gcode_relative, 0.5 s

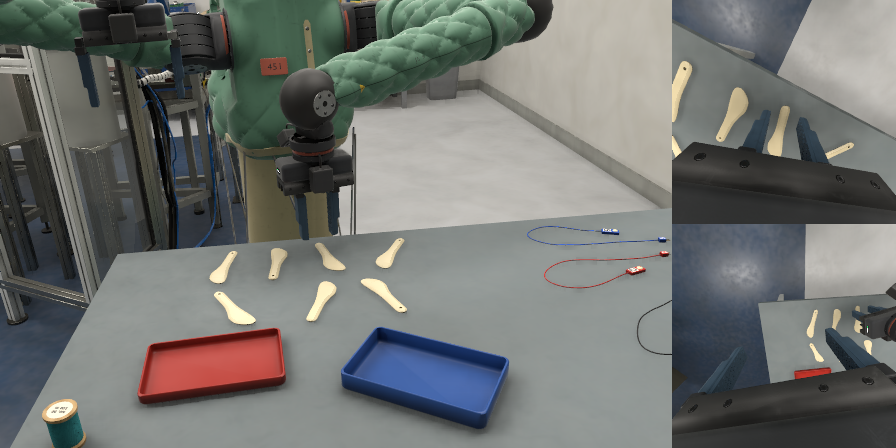R 746 -335 264, 0 0 -100, 0 100 0, 110. L 808 -93 34, 0 0 -100, -8 100 0, 38. Camera 1679 -265 430, -89 21 -40, 25 97 -5

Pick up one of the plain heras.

T2 G91 G1 X0.8 Y-0.2 Z-19.1
